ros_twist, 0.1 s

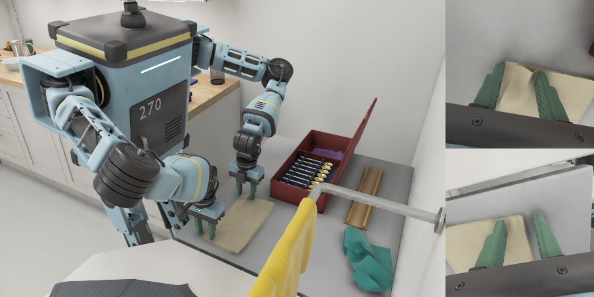R 301 -109 18, 1 0 -100, -100 0 -1, 34. L 319 120 16, -1 1 -100, 100 -1 -1, 40. Base. Camera 747 -718 750, -45 73 -50, 86 51 -2

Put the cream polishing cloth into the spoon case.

right_twist: {linear: {x: -0.010, y: 0.000, z: -0.001}, angular: {x: 0.00, y: 0.00, z: 0.00}}
right_gripper: {position: 0.034}
left_twist: {linear: {x: -0.007, y: 0.001, z: 0.005}, angular: {x: 0.00, y: 0.00, z: 0.00}}
left_gripper: {position: 0.040}
cmd_vel: {linear: {x: 0.000, y: 0.000}, angular: {z: 0.00}}
